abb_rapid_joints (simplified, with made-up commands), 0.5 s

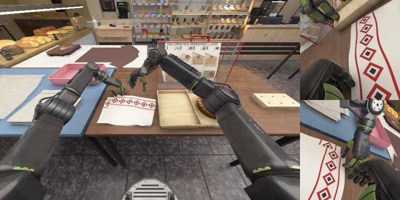R joints 82 8 -65 66 79 -71 -12, 572 70 120, 1 1 -100, 42 91 1, 64, tips 15 7 125, 21 86 125, 4 86 125, -13 86 122, -28 89 109. L joints 74 24 -52 36 92 -84 -74, 632 221 16, 1 -1 -100, -19 98 -1, 25, tips 15 -27 124, 21 -67 126, 4 -67 125, -12 -68 122, -27 -70 110. Torso joints 348. Base. Camera 106 1 480, 71 0 -70, 0 -100 0
T_ROB_R: MoveAbsJ [81.8,8.3,-64.6,66.3,79.5,-71.4,-12.0], v10, fine, tool0;
T_ROB_R: g_MoveTo 64.3;
T_ROB_R: Set_thumb [15.0,6.8,124.6];
T_ROB_R: Set_index [21.2,86.0,125.1];
T_ROB_R: Set_middle [3.7,86.1,125.2];
T_ROB_R: Set_ring [-12.6,86.3,122.1];
T_ROB_R: Set_little [-27.5,88.6,109.0];
T_ROB_L: MoveAbsJ [74.3,24.3,-52.3,35.6,92.5,-83.9,-74.4], v10, fine, tool0;
T_ROB_L: g_MoveTo 25.2;
T_ROB_L: Set_thumb [15.2,-27.0,124.4];
T_ROB_L: Set_index [20.9,-67.1,125.5];
T_ROB_L: Set_middle [3.9,-67.3,125.5];
T_ROB_L: Set_ring [-12.1,-67.9,121.8];
T_ROB_L: Set_little [-27.5,-70.0,109.5];
Set_torso [347.8];
Set_base [0.0,0.0,0.0];

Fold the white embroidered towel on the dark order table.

T_ROB_R: MoveAbsJ [81.8,8.2,-64.6,66.2,79.5,-71.4,-12.1], v10, fine, tool0;
T_ROB_R: g_MoveTo 64.6;
T_ROB_R: Set_thumb [15.0,6.9,124.6];
T_ROB_R: Set_index [21.2,86.2,125.1];
T_ROB_R: Set_middle [3.7,86.9,125.2];
T_ROB_R: Set_ring [-12.6,86.4,122.1];
T_ROB_R: Set_little [-27.4,88.6,109.0];
T_ROB_L: MoveAbsJ [73.0,26.7,-51.6,37.8,92.5,-83.6,-73.6], v40, fine, tool0;
T_ROB_L: g_MoveTo 26.2;
T_ROB_L: Set_thumb [15.4,-26.7,124.5];
T_ROB_L: Set_index [20.8,-67.6,125.8];
T_ROB_L: Set_middle [3.9,-66.9,125.8];
T_ROB_L: Set_ring [-12.1,-68.4,121.8];
T_ROB_L: Set_little [-27.4,-69.8,109.5];
